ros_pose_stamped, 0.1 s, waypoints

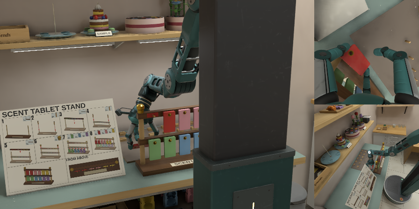R 517 88 76, 11 4 -99, 53 -85 3, 74, tips 0 -55 152, 25 14 149, -45 26 152. Base. Camera -923 499 667, 91 -31 -28, -33 -94 -3
pose: {position: {x: 0.5173, y: 0.0885, z: 0.0764}, orientation: {x: -0.959, y: -0.277, z: -0.059, w: 0.003}}
gripper: {position: 0.0737}
thumb: {thumb_x: 0.0000, thumb_y: -0.0548, thumb_z: 0.1523}
index: {index_x: 0.0247, index_y: 0.0143, index_z: 0.1491}
middle: {middle_x: -0.0452, middle_y: 0.0261, middle_z: 0.1523}
base: {forward: 0.0000, left: 0.0000, turn_left: 0.000}

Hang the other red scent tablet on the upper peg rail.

pose: {position: {x: 0.5297, y: 0.0773, z: 0.1016}, orientation: {x: -0.937, y: -0.329, z: -0.120, w: 0.015}}
gripper: {position: 0.0587}
thumb: {thumb_x: 0.0000, thumb_y: -0.0448, thumb_z: 0.1523}
index: {index_x: 0.0307, index_y: 0.0183, index_z: 0.1511}
middle: {middle_x: -0.0322, middle_y: 0.0171, middle_z: 0.1514}
base: {forward: 0.0006, left: 0.0000, turn_left: -0.001}
